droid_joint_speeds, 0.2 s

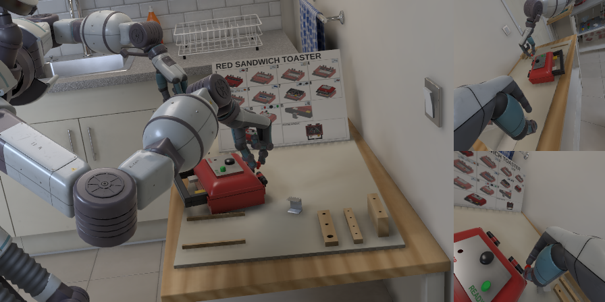R joints 92 40 -68 114 50 -69 37, 711 -9 128, 6 3 -100, 83 56 6, 0, tips 21 44 153, 24 74 155, 9 56 79. L joints 117 102 -92 135 95 -52 -11, 470 381 179, 0 0 -100, -74 67 0, 9, tips 22 -37 153, 23 -79 155, 8 -54 93. Torso joints 434. Base. Camera 729 -1575 754, -5 93 -35, 99 2 -11

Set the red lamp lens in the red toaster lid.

[0.08, -0.11, -0.04, 0.23, 0.30, 0.04, -0.33, 1.00, 0.000, 0.000, 0.000, 0.000, -0.005, -0.005, 0.000, 0.000, 0.000, 0.00, 0.00, 0.00, 0.00, 0.00, 0.00, 0.00, 0.92, 0.000, 0.000, 0.000, 0.000, 0.000, 0.000, 0.000, 0.000, 0.000, -0.001, 0.000, 0.000, 0.00]
